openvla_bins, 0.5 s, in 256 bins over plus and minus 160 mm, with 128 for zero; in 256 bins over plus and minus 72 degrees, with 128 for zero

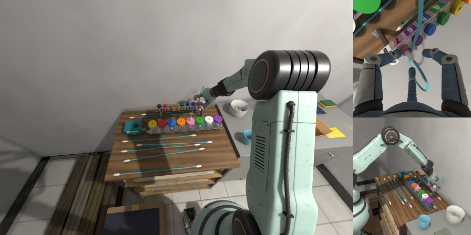R 161 -123 834, -35 13 93, -46 -89 -5, 50, tips 0 -33 147, 29 17 147, -29 16 146. Base. Head -6 50. Camera 1552, 0 -64 -77

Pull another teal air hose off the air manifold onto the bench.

146 131 97 126 127 126 89 128 128 128 128 128 128 128 128 128 128 128 128 128 128
